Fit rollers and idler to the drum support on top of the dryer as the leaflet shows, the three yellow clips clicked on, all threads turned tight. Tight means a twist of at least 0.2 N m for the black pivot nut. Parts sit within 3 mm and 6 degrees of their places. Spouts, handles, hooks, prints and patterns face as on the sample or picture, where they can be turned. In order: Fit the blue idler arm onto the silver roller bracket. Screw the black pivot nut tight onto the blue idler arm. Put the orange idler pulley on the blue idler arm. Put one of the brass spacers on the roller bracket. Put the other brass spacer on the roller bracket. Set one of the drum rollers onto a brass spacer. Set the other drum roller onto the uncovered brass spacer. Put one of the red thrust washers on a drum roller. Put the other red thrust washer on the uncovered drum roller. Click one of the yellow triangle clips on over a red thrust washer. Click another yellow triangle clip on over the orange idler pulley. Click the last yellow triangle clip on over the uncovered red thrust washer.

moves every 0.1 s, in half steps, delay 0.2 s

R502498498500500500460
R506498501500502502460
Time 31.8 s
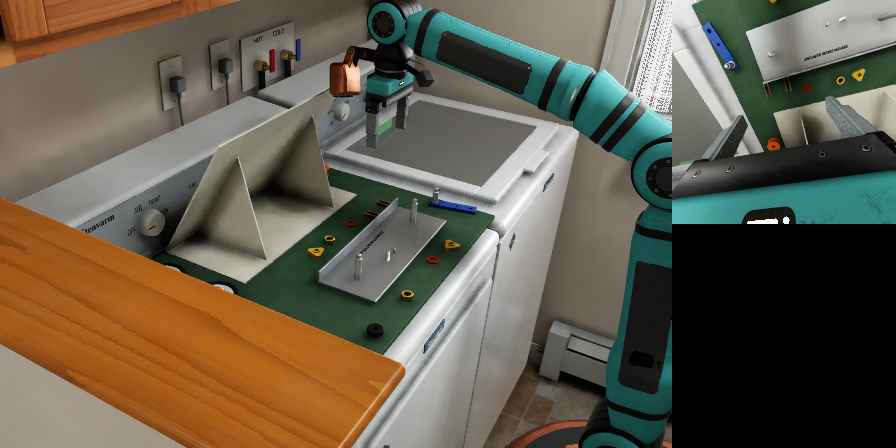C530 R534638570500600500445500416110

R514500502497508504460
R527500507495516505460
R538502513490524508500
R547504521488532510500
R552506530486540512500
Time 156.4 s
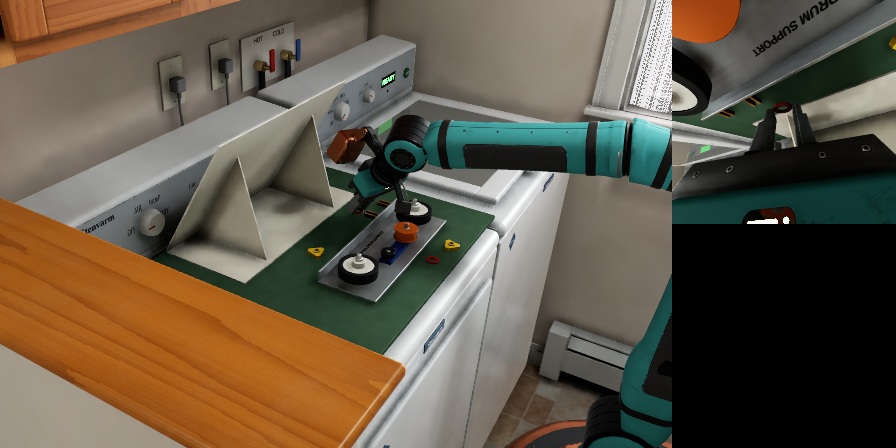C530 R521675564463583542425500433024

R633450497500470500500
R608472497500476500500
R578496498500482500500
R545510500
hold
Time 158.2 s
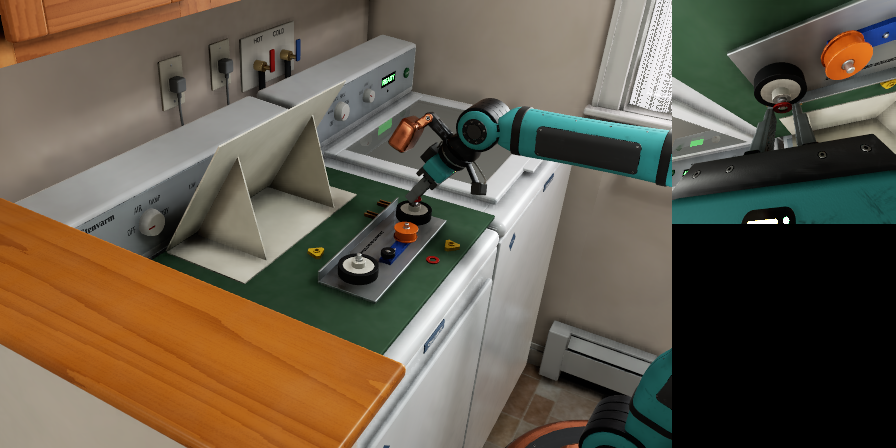C530 R549669564454583533442500419024

hold
hold
R502500498
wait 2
R502500498500500500514
hold
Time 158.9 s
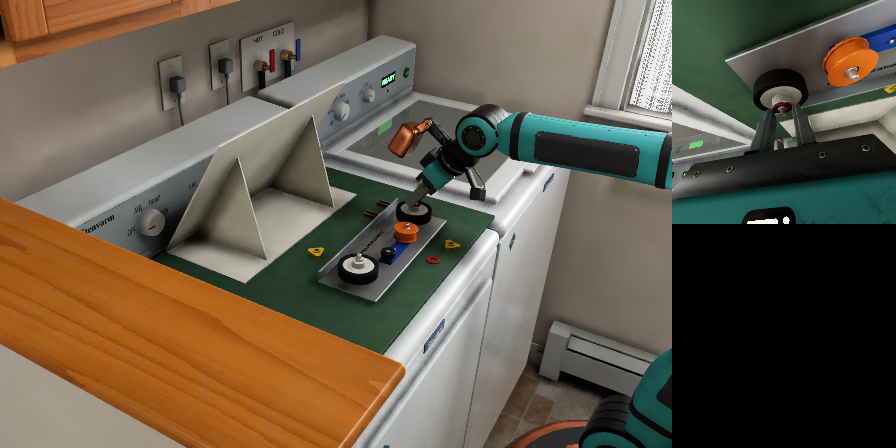C530 R549671564454582533442500419024

hold
hold
R502486498
R503468496
R506458479500498500500
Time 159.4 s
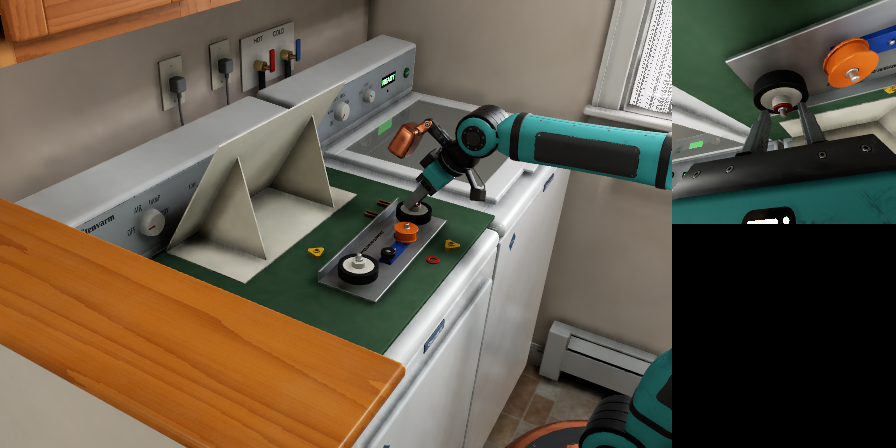C530 R549671564454583533442500419038

R509462451500496498500
R515478415498492498506
R521500384498490498500
R524516364498488498500
R526528356498488498500
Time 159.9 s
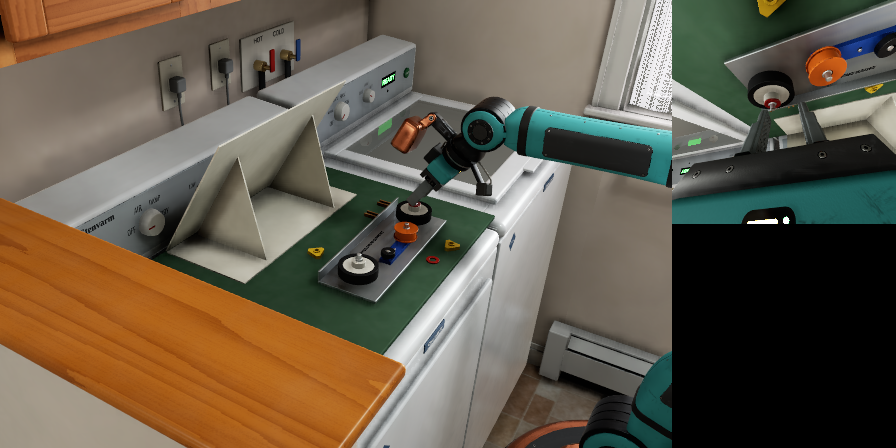C530 R550666556454583532444500417044

R522534376498490498500
R517542407498492498500
R510538443
R505526470
R502514488498498500500
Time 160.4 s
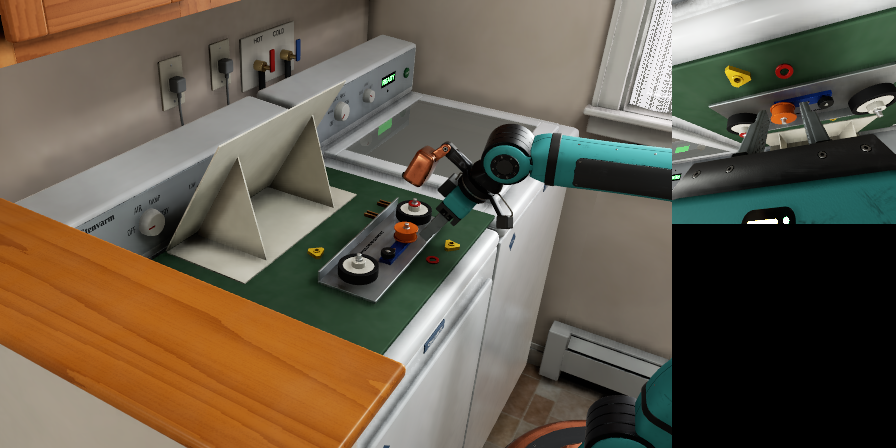C530 R554672532454584528449501414044

hold
hold
R502498498
hold
hold
R502518498
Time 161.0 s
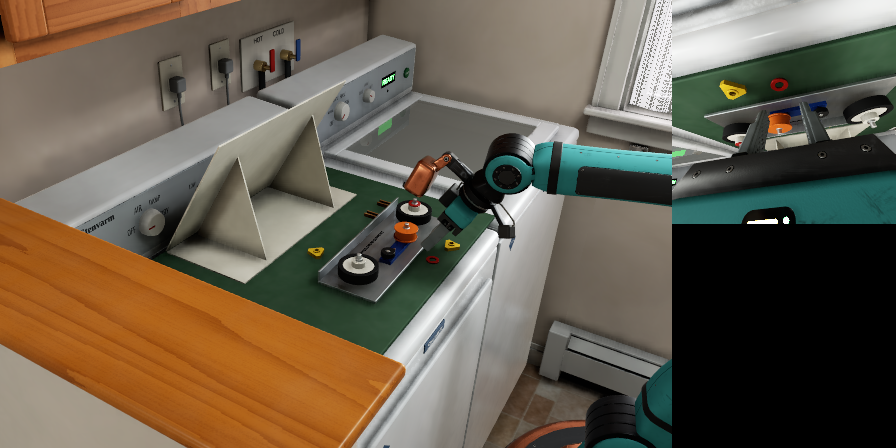C530 R555674530453584527450500413044

R502538498
R502552498
R502552498
R502538498
hold
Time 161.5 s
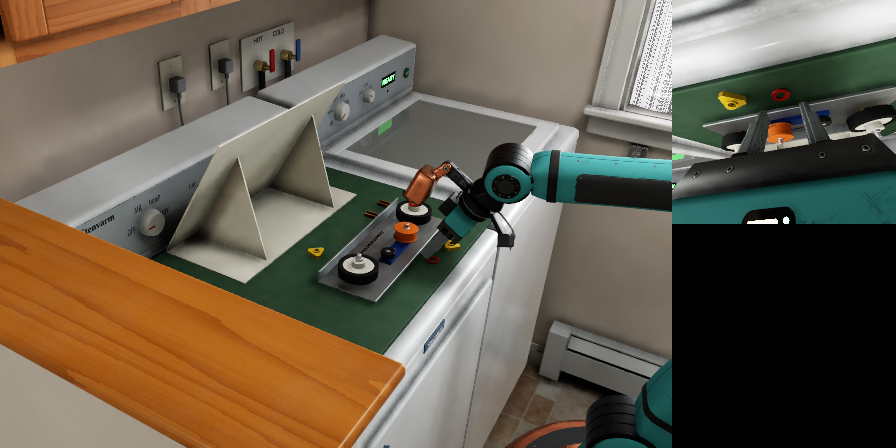C530 R555680530453584527450500413044

hold
hold
hold
R500498498500500500460
R500498498500500500460
R500498498500500500462
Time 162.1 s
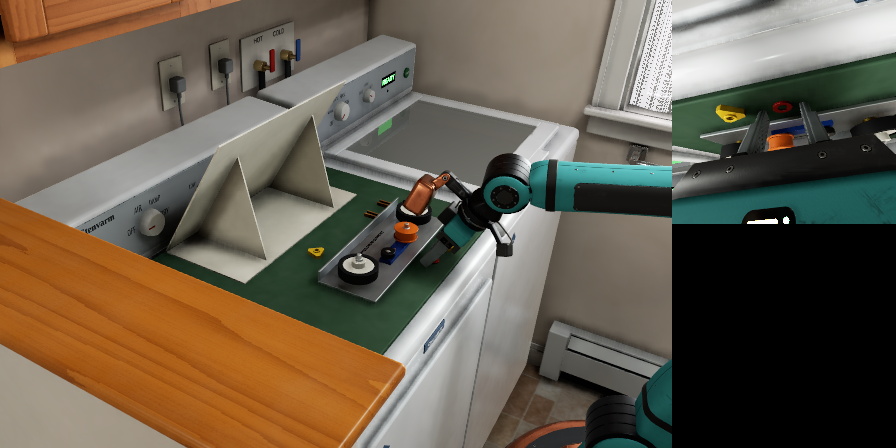C530 R555684530453584527450500413044

hold
R502498500
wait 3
R500482498
R495462495500498500500
R475442483500494500500
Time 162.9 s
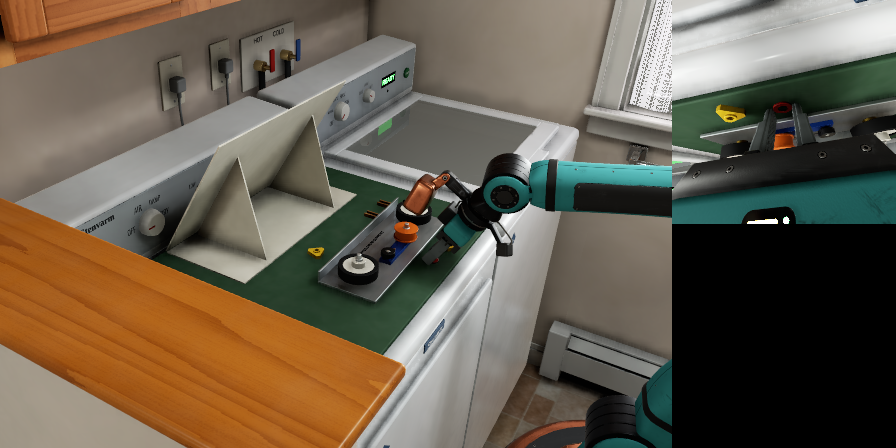C530 R555684530453584527450500413024

R448430470500486500500
R421434455500478500500
R396442443500470500500
R384450434500466502500
R379454429498464502500
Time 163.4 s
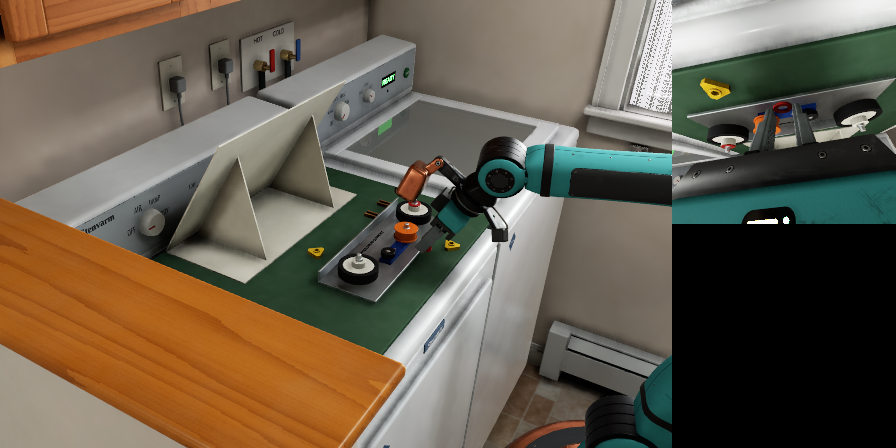C530 R549674526452584525455501411024

R381458430498464502500
R386464433498466502500
R410484447500474502500
R438502462500482502500
R467510478
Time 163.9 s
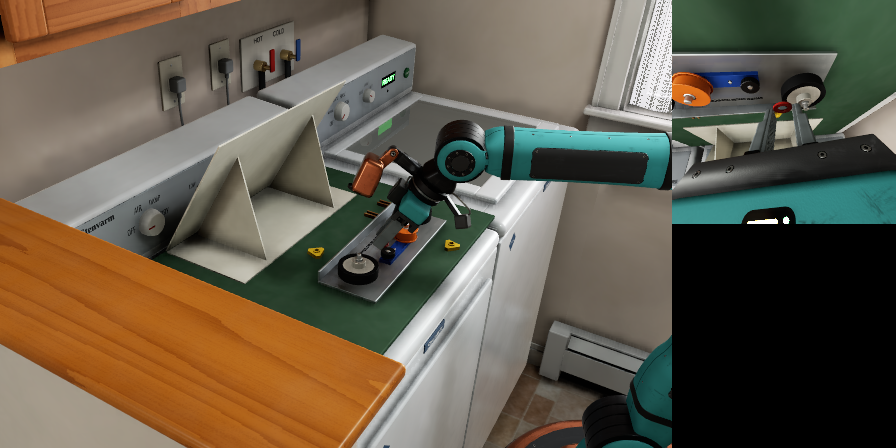C530 R526666514448585513477500403024

R486508489500494500500
hold
hold
hold
hold
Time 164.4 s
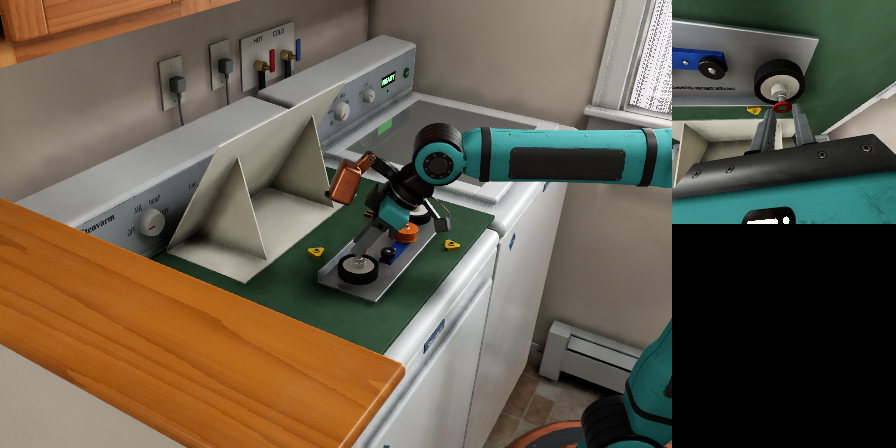C530 R518666509447584508485500401024

hold
R502500500
R502502500
R502506500
R502510500
R502514500
R502516500
R502516498
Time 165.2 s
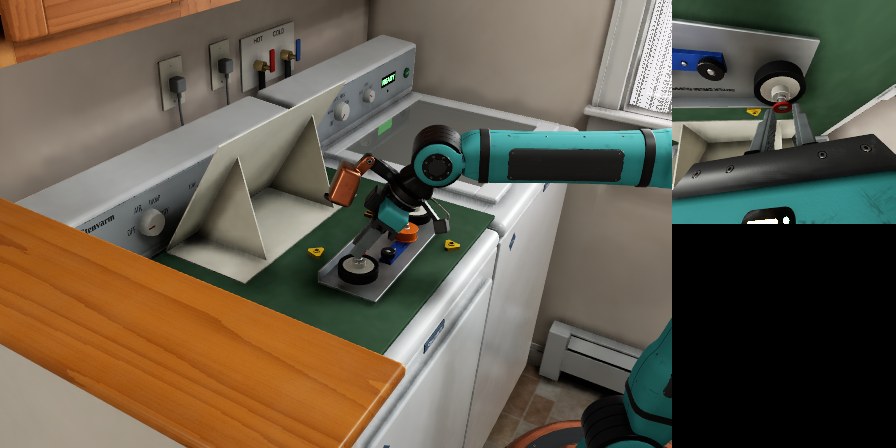C530 R517668509447584508485500401024

R502516498
hold
hold
hold
hold
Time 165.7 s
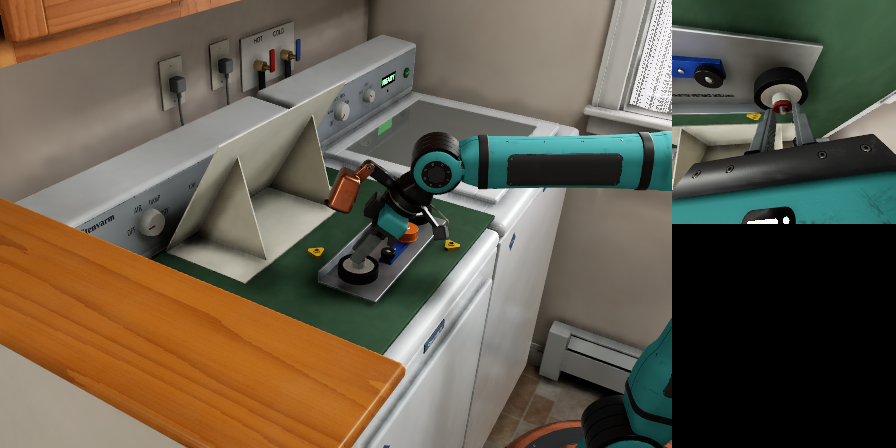C530 R517671509447584508485500401024

hold
R502500498500500502514
hold
hold
R502498500500500500500
R502488500
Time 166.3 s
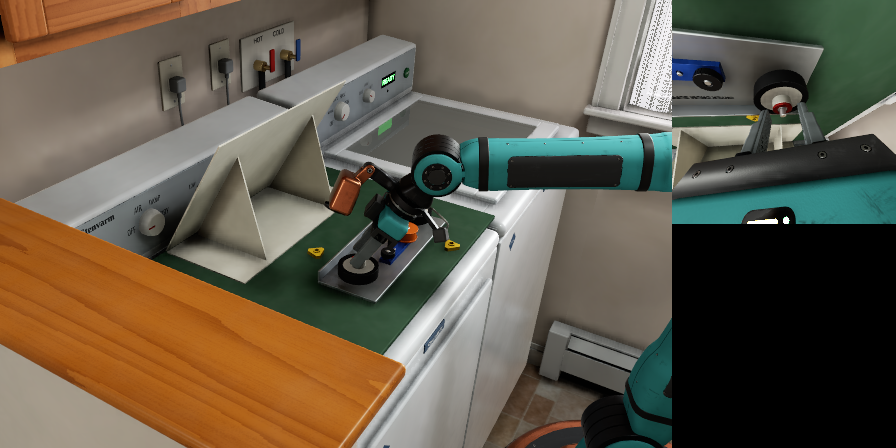C530 R517671509447584508485500401038

R502472498
R499460484500498500500
R497454459500496500500
R493464428500494500510
R490480399500492502500
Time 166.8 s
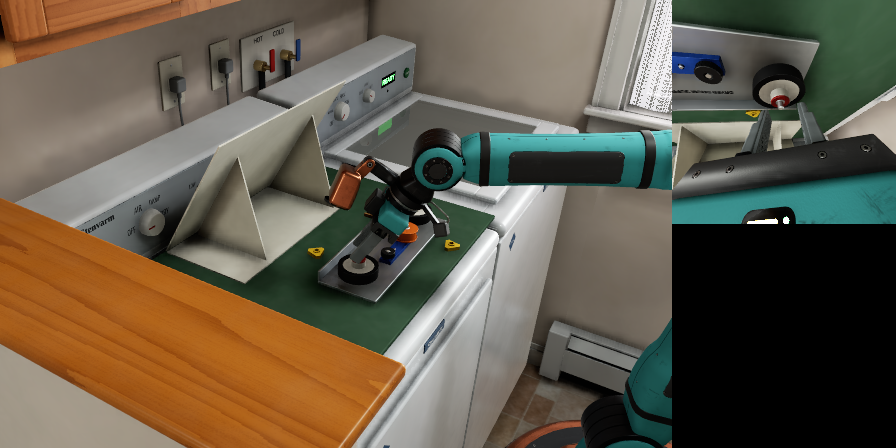C530 R517668508447584508485500401038

R487498378500490502500
R486508365500488502500
R486512361500488502500
R484514361500486502500
R485514359500486502500
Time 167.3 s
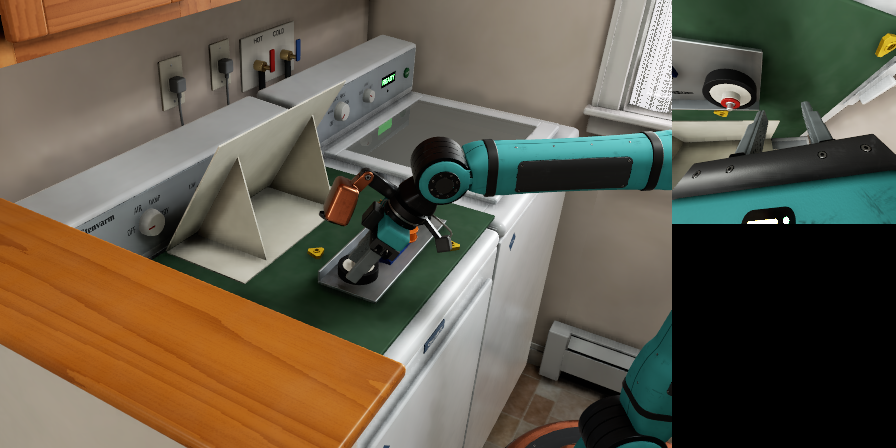C530 R515665487446584505491501400048

R485514359498486502500
R486514361498488502500
R487516366498488502500
R490522386500490502500
R492530417500492502500
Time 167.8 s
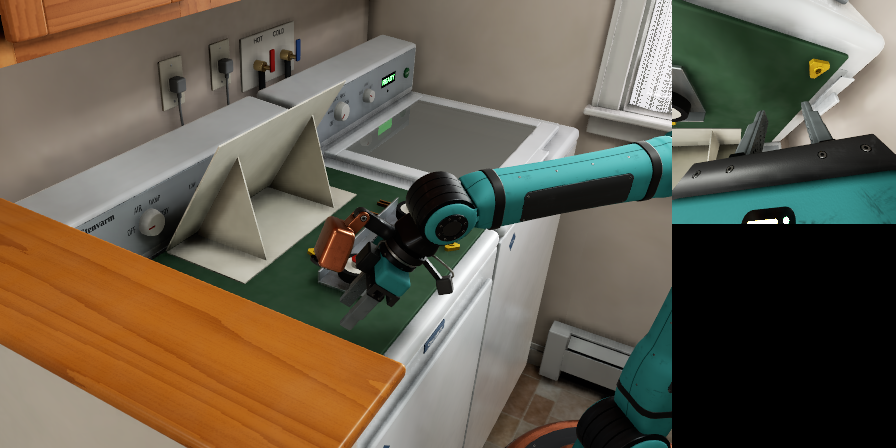C530 R511668460445583501499501400048

R497528451
R498518475
hold
hold
hold
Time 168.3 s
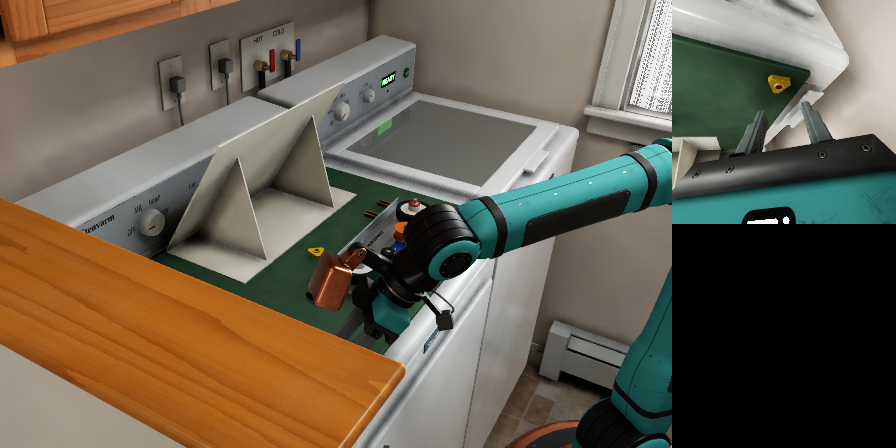C530 R510673447444583499503501400048

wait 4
R504498501
R504498503
hold
hold
hold
R504508501
R504520499
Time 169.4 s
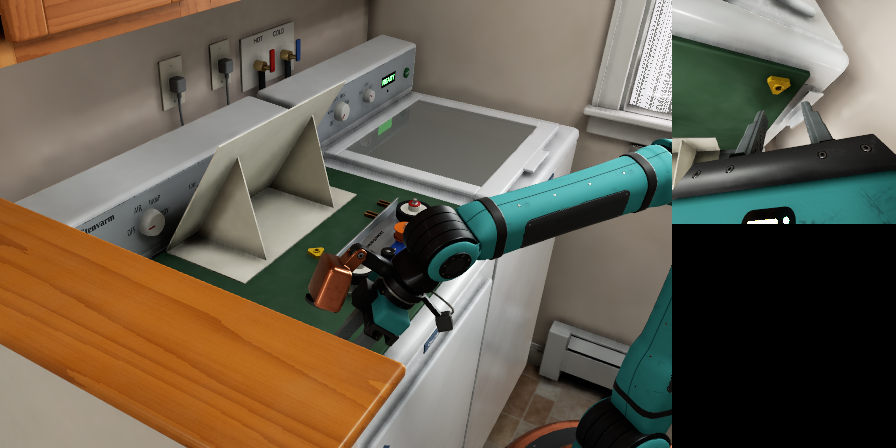C530 R510674447444583498504500400048

R504536499
R504546499
R504544501
R504536501
R504522501
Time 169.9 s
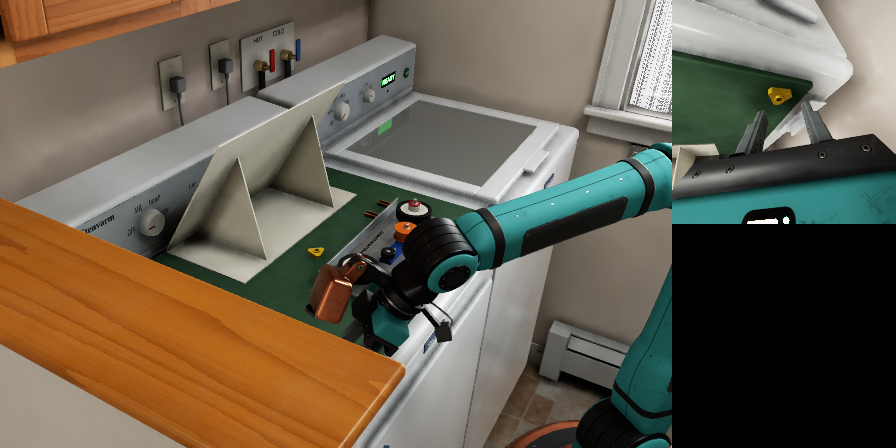C530 R510679447444583498504501400048

hold
hold
hold
R502498500498500500460
R502496500498500500460
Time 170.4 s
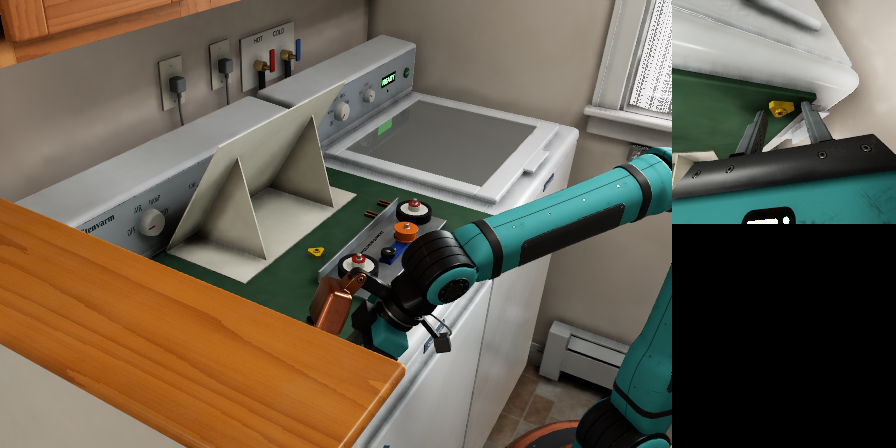C530 R510683447444583498504501400048

R502496500500500500465
hold
hold
hold
hold
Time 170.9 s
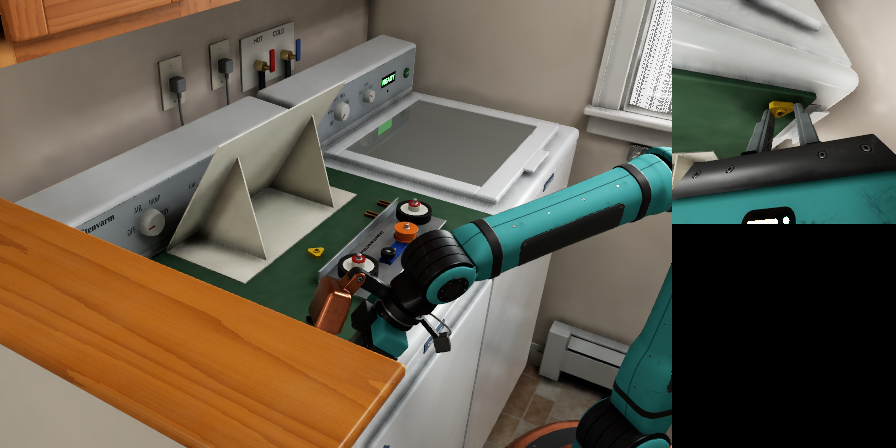C530 R510683447444583498504500400029

hold
R504482503
R505464507
R507446530
R509438554
R513442588
R515452610500502500500
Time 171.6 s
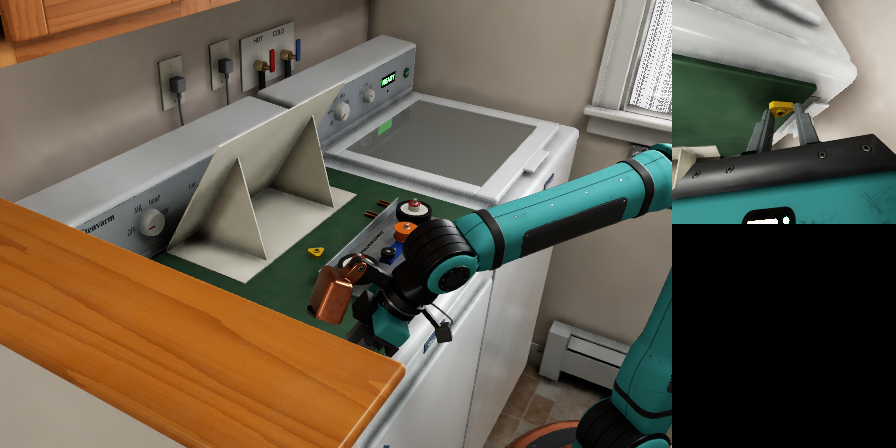C530 R510678449444583498504500400029

R518462627
R519466633500504500500
R518470635
R520468636
R520470636502504500500
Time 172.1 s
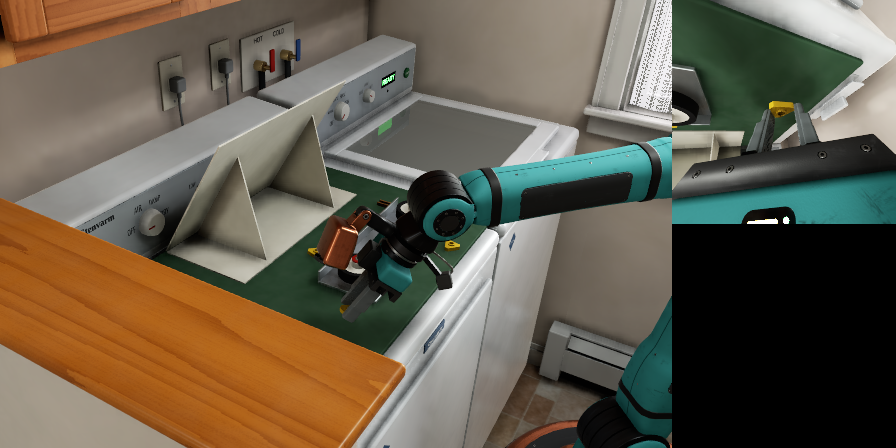C530 R513670471444583498503499400029

R518470635
R517472631
R517476623
R515492596502502500500
R510508567
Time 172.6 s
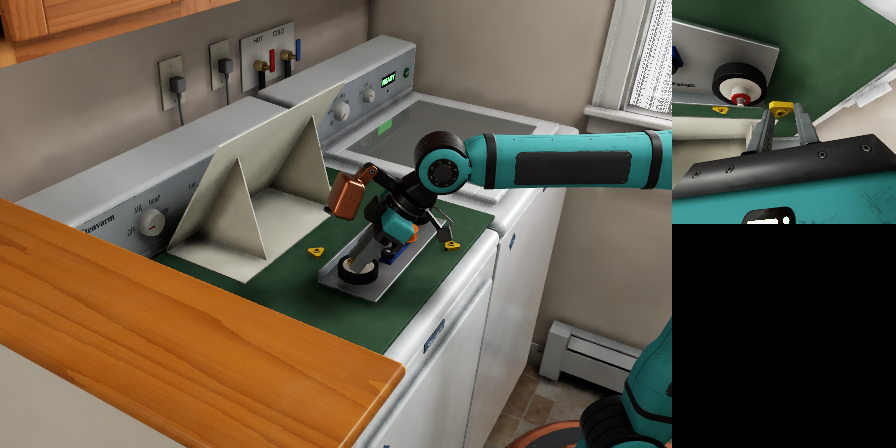C530 R516665497444583499501500400029

R507514538
R503510517500502500500
R503502507
hold
hold
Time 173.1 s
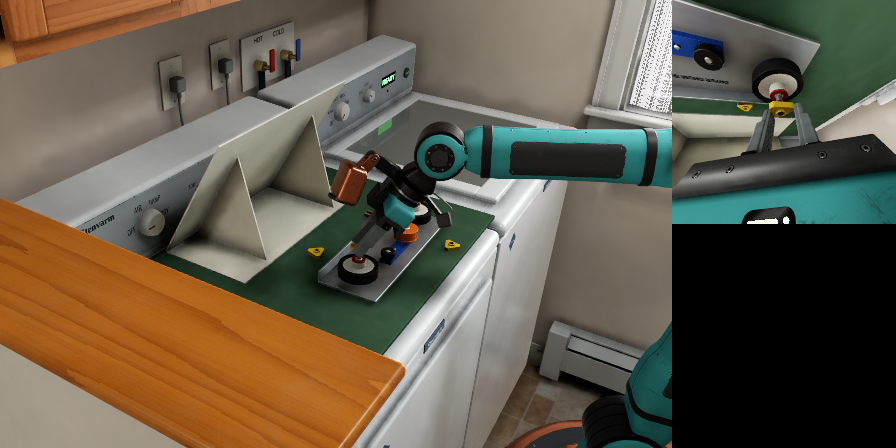C530 R517666508444583500500500400029

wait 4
R500498498
hold
hold
R502498498
hold
hold
R502500498
R502502498
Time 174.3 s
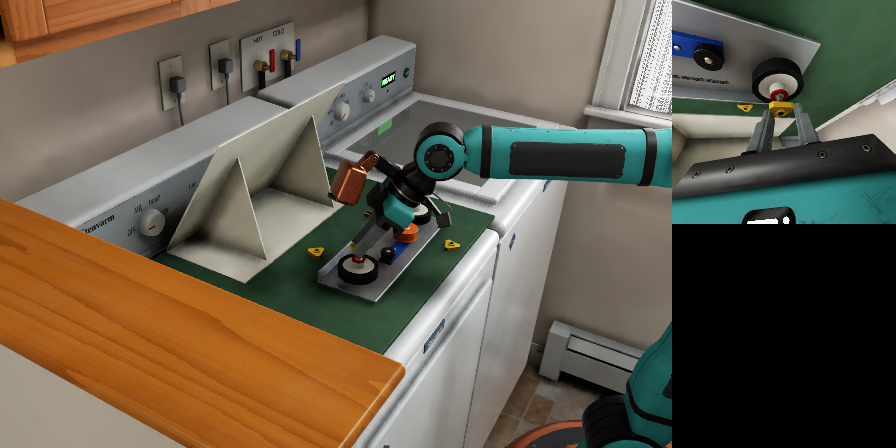C530 R517666508444583500500500400029

R502506498
R502508498
R502510498
R502510498
hold
R502504500
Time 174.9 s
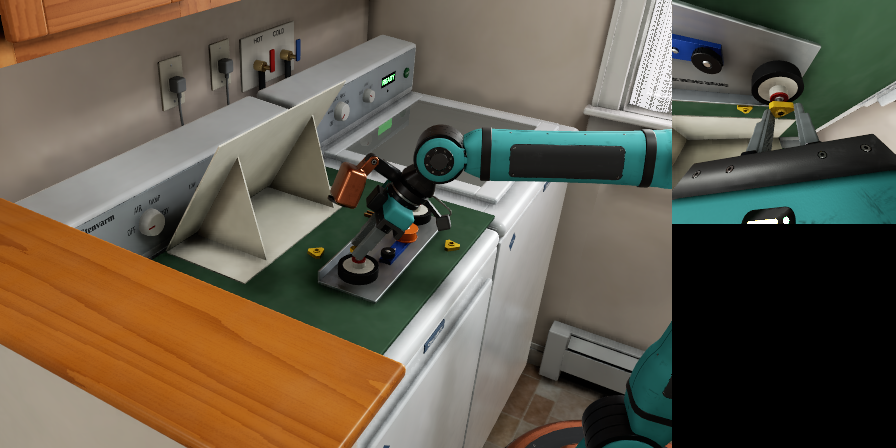C530 R517667508444583500500500400029

hold
hold
hold
R502500498
R502496498
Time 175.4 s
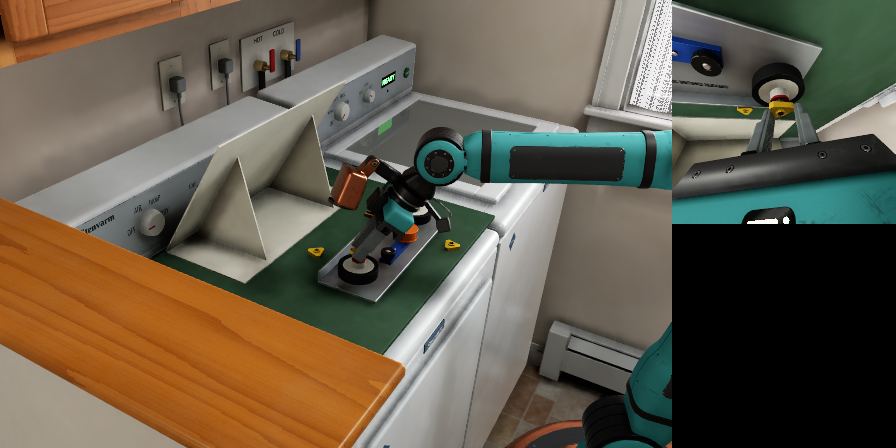C530 R517668508444583500500500400029

R500494498
hold
hold
hold
R505498497
hold
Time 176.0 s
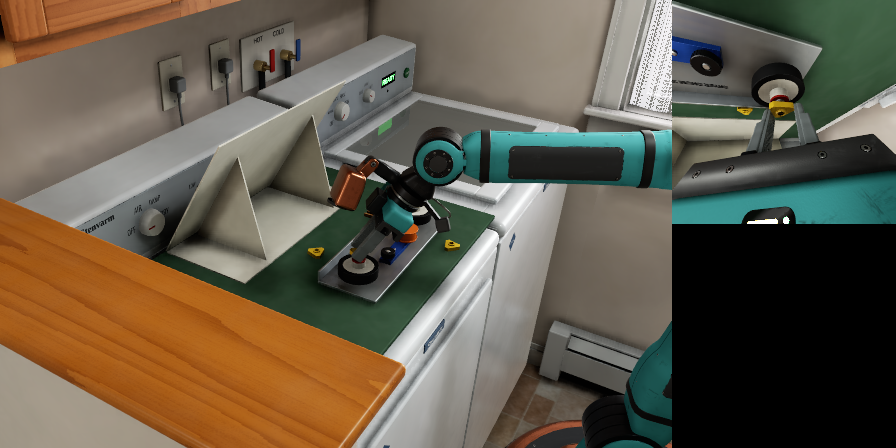C530 R517668508444583500500500400029

R506498499
R504498501
hold
R502498500
R500498500
hold
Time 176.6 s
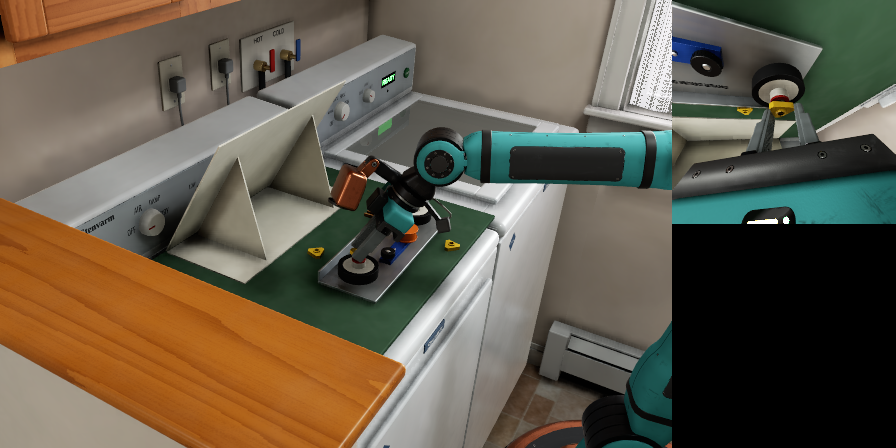C530 R517668508444583500500500400029

R498498498
hold
R500496498
hold
hold
R502498498
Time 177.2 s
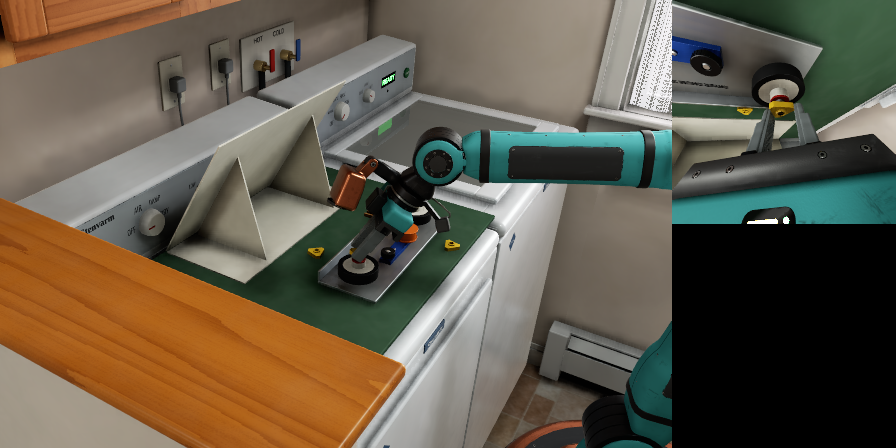C530 R517668508444583500500500400029

R502500498
hold
hold
R502500500
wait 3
R502504498
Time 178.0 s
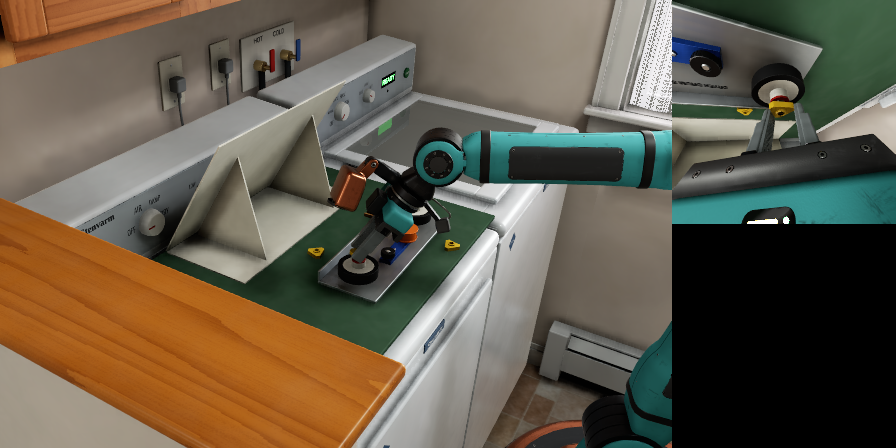C530 R517669508444583500500500400029

R500512498
R500518498
R498520500
R496526499
R494532499
R494532499
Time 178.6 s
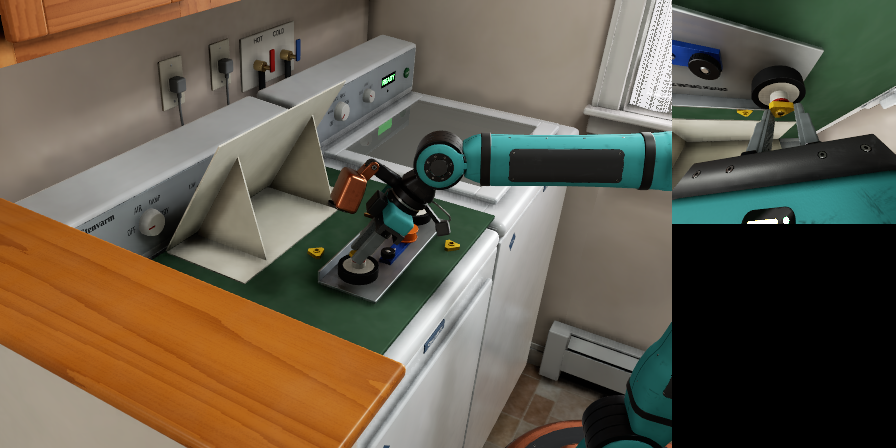C530 R517670508443582500500500400029

hold
hold
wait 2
R496522499
R498510498
R500500498
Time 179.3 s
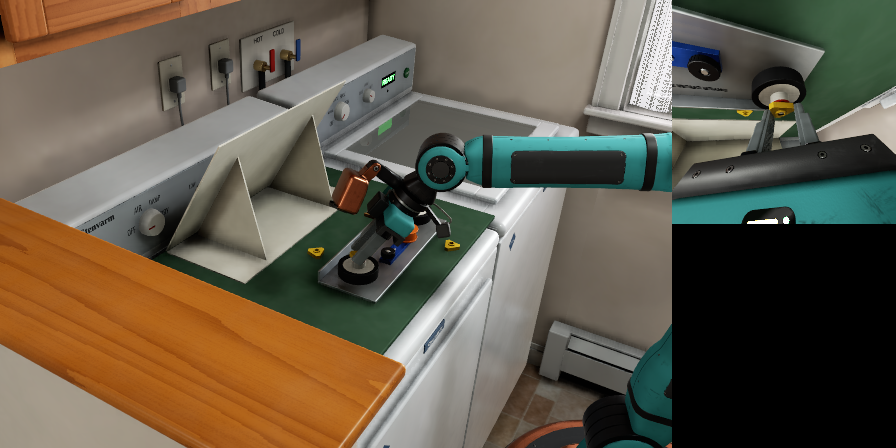C530 R517670508442582500500500400029

R502492498
R502490498
hold
hold
hold
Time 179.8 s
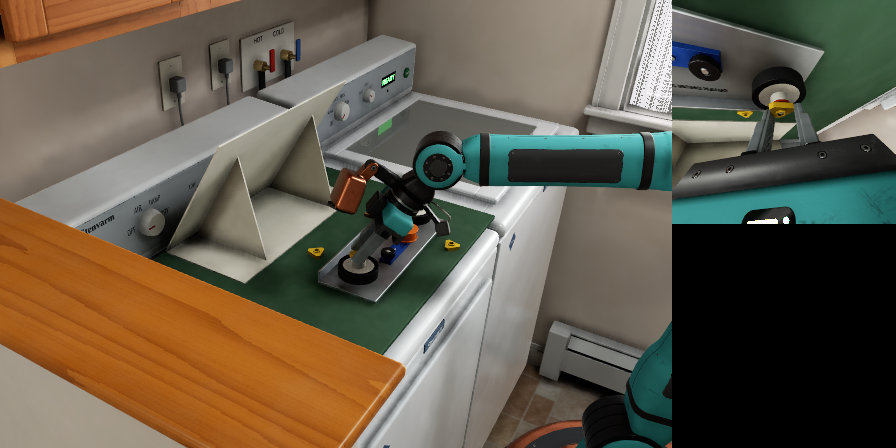C530 R517670508444583500500500400029

hold
R502490498500498500513
hold
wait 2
R502488500
R502472500
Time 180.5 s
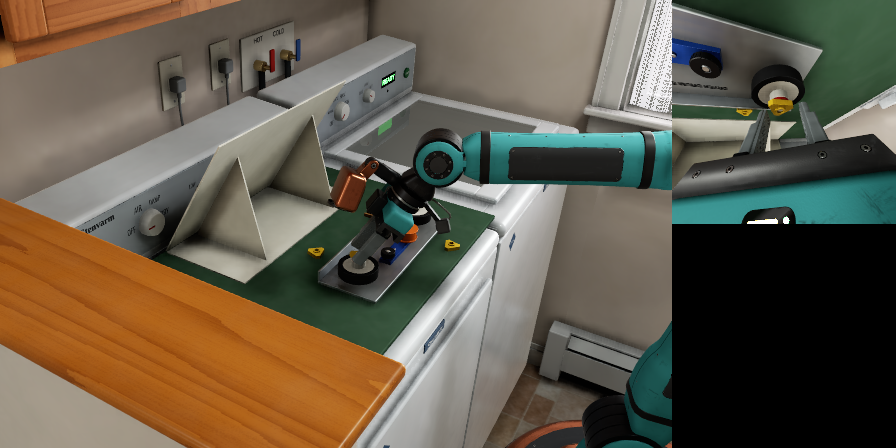C530 R517669508444583500500500400042

R492460513500498500500
R476462530500492500500
R454480555500486502506
R435504578500480502500
R423524592500476502500
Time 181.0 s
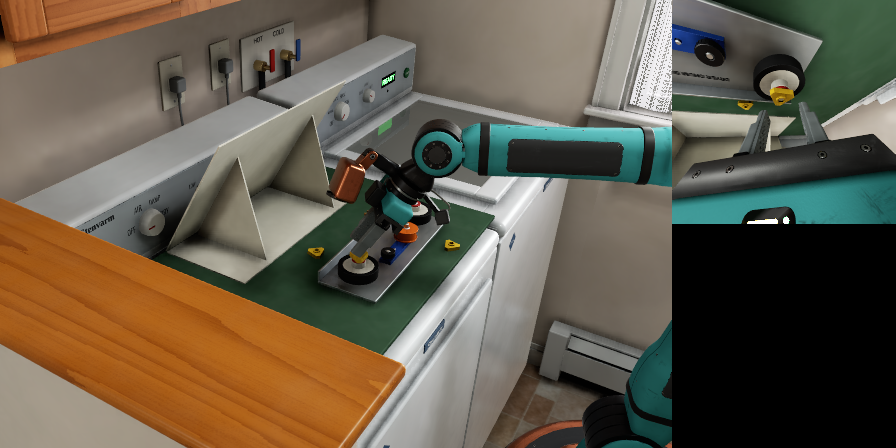C530 R516664510444583499502500400042

R419534599500474500500
R430538587502476502500
R450542564502484502500
R473538536
R489524516500496500500
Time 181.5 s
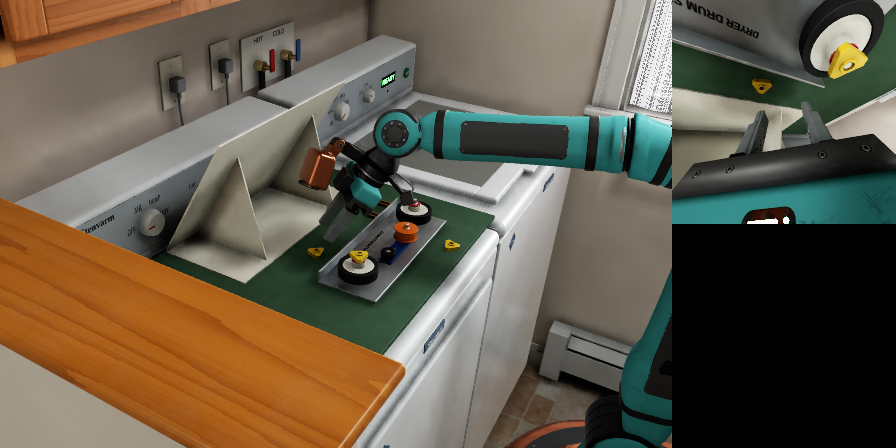C530 R502668526445583490517500401048

hold
hold
hold
hold
hold
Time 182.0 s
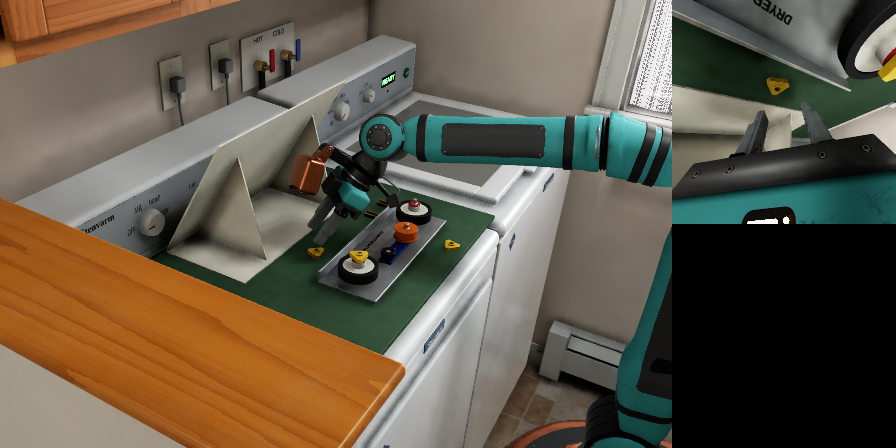C530 R498673531445583488521500402048

hold
R502508500
R500520500
R500538500
R500546498
R502544498
R502536498
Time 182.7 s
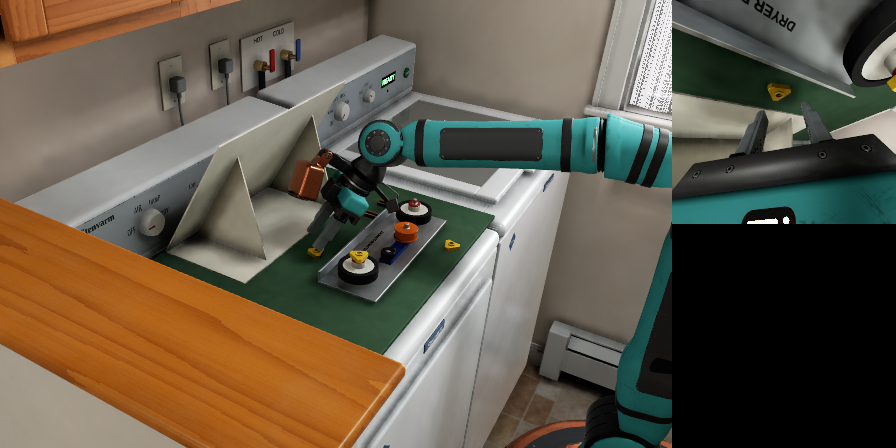C530 R498677531445583488521500402048

R502522500
R502512500
hold
hold
hold
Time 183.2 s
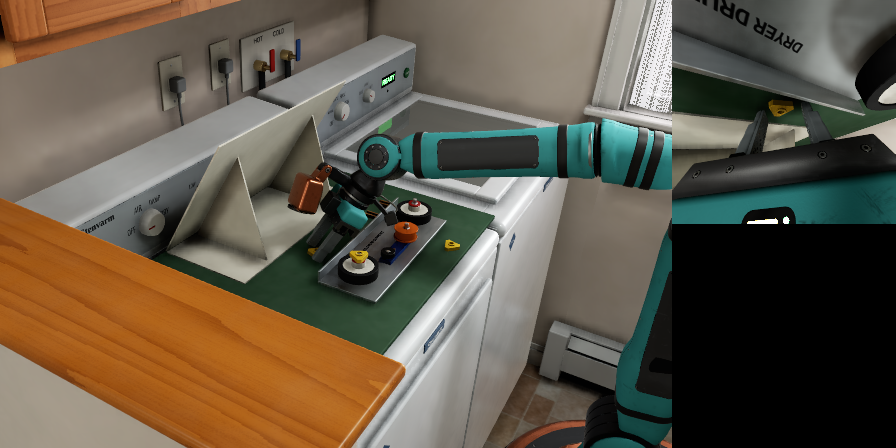C530 R498683531445583488521500402048

R502496500500500500460
R502496500500500500460
R502496500500500500460
R502498498500500500490
R502498498500500500490
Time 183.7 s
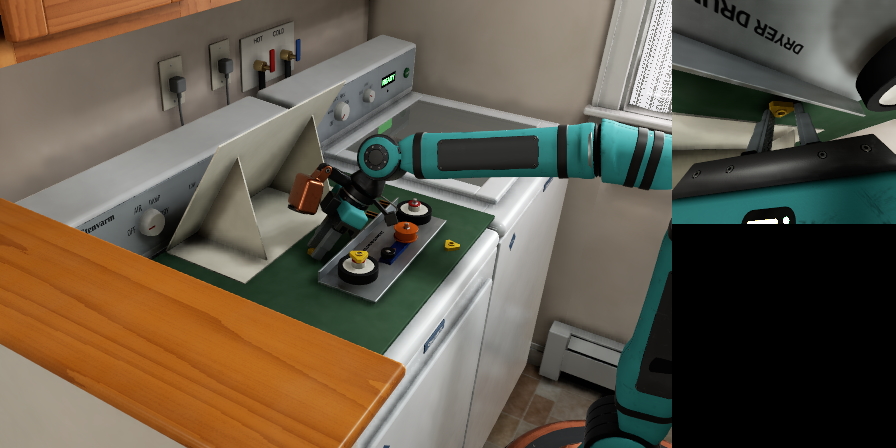C530 R498683531445583488521500402029

R502498498500500502490
hold
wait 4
R504478501
R510458502500502500500
R533438508500504500500
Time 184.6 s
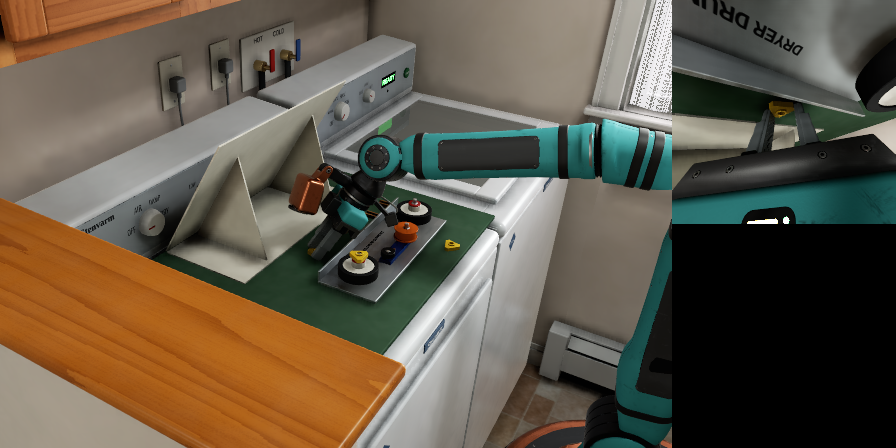C530 R498683531445582488521500402029

R565428514500508500500
R598432522502512500500
R623444528500516500500
R637456531500518500500
R642466534500520500500
